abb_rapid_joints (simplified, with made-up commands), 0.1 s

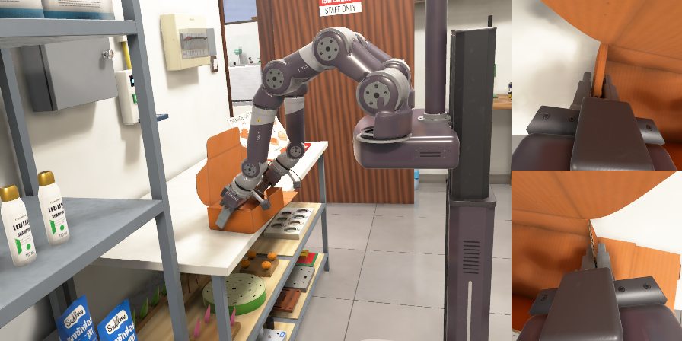R joints -2 52 45 81 -12 -42 1, 536 -141 813, 68 16 -71, 23 -97 -1, 7. L joints -11 46 55 62 8 -17 -5, 555 106 811, 56 -6 -83, -13 -99 -1, 23. Torso joints 775. Base. Camera -29 1336 1339, 34 -90 -27, -94 -33 -9
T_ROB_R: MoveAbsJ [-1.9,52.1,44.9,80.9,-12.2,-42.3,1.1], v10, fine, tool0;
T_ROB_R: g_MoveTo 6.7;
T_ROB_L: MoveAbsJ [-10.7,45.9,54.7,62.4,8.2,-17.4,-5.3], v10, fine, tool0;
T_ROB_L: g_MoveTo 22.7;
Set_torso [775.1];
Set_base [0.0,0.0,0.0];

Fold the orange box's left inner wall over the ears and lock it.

T_ROB_R: MoveAbsJ [-2.0,53.6,44.9,79.7,-12.2,-42.8,1.3], v60, fine, tool0;
T_ROB_R: g_MoveTo 4.7;
T_ROB_L: MoveAbsJ [-11.2,46.1,55.0,62.4,9.3,-19.0,-5.9], v30, fine, tool0;
T_ROB_L: g_MoveTo 24.4;
Set_base [-0.1,-0.1,0.0];
